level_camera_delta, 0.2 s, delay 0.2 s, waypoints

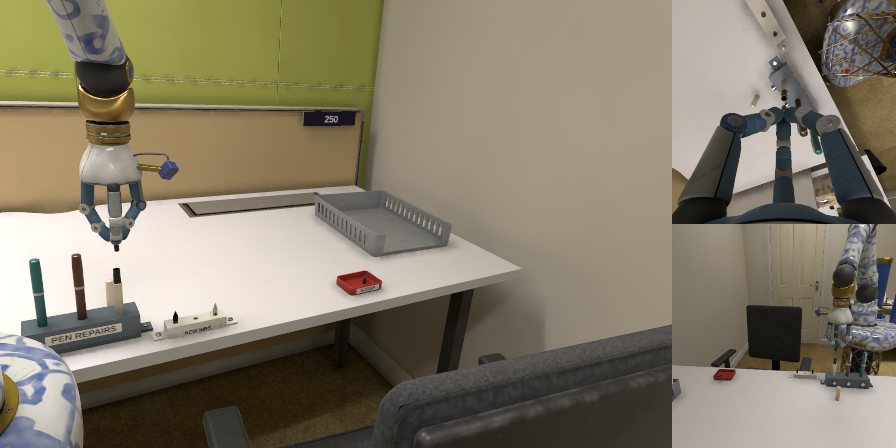R -326 310 735, -1 100 2, -55 1 -83, 3, tips 0 -10 145, 7 4 146, -9 4 146. Base. Camera 495, 3 34 94, 100 -9 0

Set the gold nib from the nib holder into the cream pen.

R493510498499500501497t500506497i490495494m509495495
